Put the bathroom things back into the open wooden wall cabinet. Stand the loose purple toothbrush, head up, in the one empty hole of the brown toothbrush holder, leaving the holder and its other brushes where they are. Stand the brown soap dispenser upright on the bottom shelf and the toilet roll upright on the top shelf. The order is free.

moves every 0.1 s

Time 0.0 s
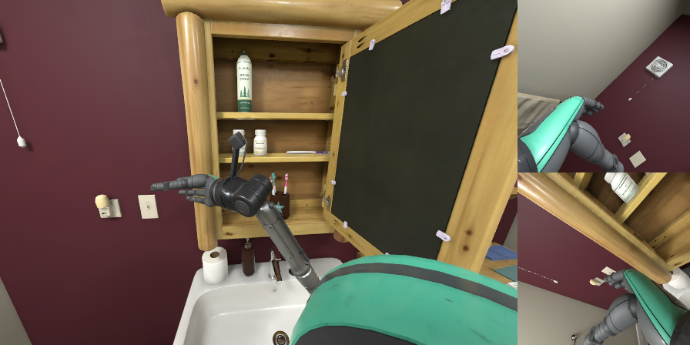C515 R447534348400504496497523597096t515488623i521606624m504606625r487607622l472604602e541599322 L347527243520507598598508480096t515512623i521394624m504394625r487393622l472396602e410596185

hold
R507496503502502497500
R518491509505504492500
R528486515509506487500
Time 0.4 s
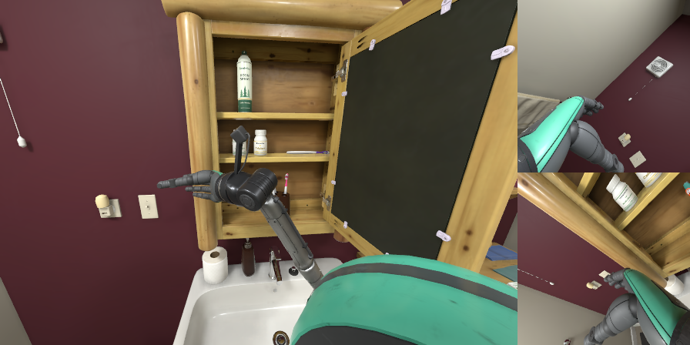C515 R451532351401510500502519598096t515488623i521606624m504606625r487607622l472604602e542597324 L347527243520507598598508480096t515512623i521394624m504394625r487393622l472396602e410596185

R534485519511506485500
R539485521513506485500 L501499500
R542486524514506486500
R545488526515504487500
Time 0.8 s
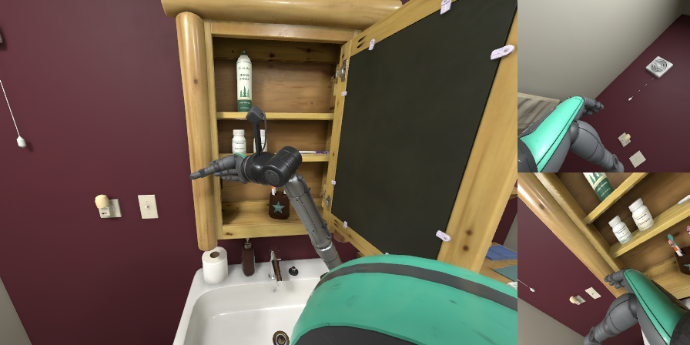C515 R467527360405529511512499599096t515488623i521606624m504606625r487607622l472604602e550589328 L347527243520507598598508480096t515512623i521394624m504394625r487393622l472396602e410596185

R547491528516503489500
R549494530517502490500
R549496531517502491500
R546498529518503492500e510514483
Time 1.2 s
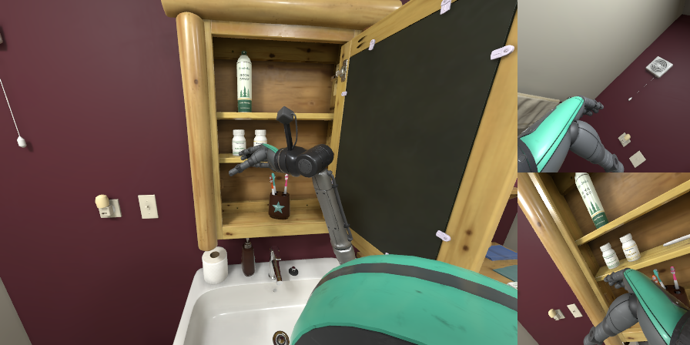C515 R487525373410537521512474596096t515488623i521606624m504606625r487607622l472604602e556592324 L347526243520507598598508480096t515512623i521394624m504394625r487393622l472396602e410596185

R540500526518506493500
R533501522517509494500
R526502517515512496500
R519503513514514497500
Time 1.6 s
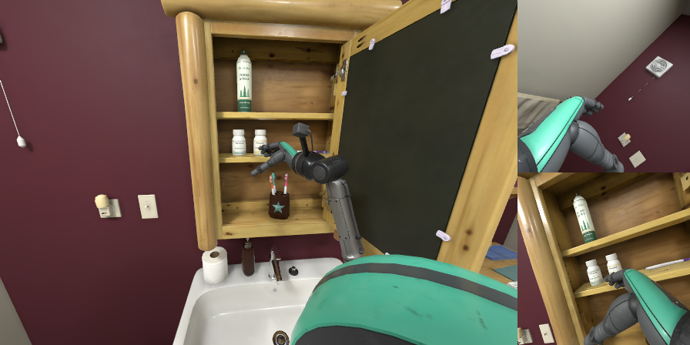C515 R500526382417537542521452585096t515488623i521606624m504606625r487607622l472604602e558598317 L347526243520507598598508480096t515512623i521394624m504394625r487393622l472396602e410596185

R513504509513516498500
R509505507512517498500
R507505506511517498500
R507504506509517496500
